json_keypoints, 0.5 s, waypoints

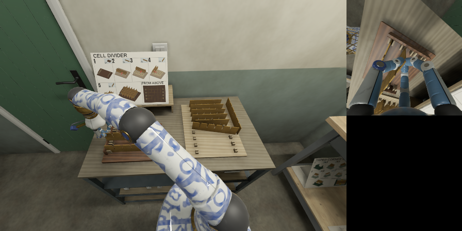R 443 481 137, 1 -1 -100, 100 1 1, 0, tips 0 -9 146, 5 4 145, -4 4 145. Base. Head -3 49. Camera 18 147 741, 66 -3 -75, -5 -100 0
{"arm": {"points": [442.1, 482.5, 257.4, 433.4, 481.3, 137.3, 453.4, 481.5, 137.5], "thumb": [0.0, -8.5, 145.5], "index": [5.5, 4.2, 144.7], "middle": [-4.3, 3.8, 145.4]}, "base": [0.0, 0.0, 0.000], "head": [-0.051, 0.850]}

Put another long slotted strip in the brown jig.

{"arm": {"points": [442.2, 481.0, 206.9, 413.6, 479.3, 86.6, 473.4, 480.5, 87.2], "thumb": [0.0, 20.7, 123.4], "index": [-27.0, -15.5, 111.4], "middle": [27.9, -16.3, 111.2]}}
